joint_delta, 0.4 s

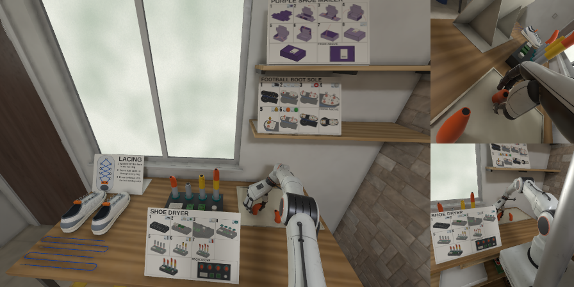R joints 12 69 45 1 103 -156, 729 -34 43, 0 0 -100, -23 97 0, 39, tips 22 36 177, 34 97 178, 9 96 178, -14 57 94, -30 56 84. Torso joints 538. Base. Camera 34 163 853, 88 7 -46, 8 -100 0

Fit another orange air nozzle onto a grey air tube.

R500500500500500500485t500505500i500491500m500494500r500500500l500500499 B500500500
